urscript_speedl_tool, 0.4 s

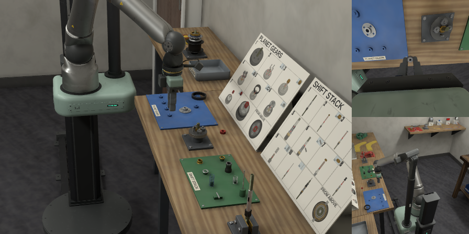R 9 774 1611, 0 100 1, 23 1 -97, 14. Base. Camera 865, 1 45 89, 100 -3 0

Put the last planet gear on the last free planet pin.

speedl(in_tool([0.106, 0.200, -0.001, 0.00, 0.00, 0.00]), a=5)
rq_move(255)
set_base([0.000, 0.000, 0.000])
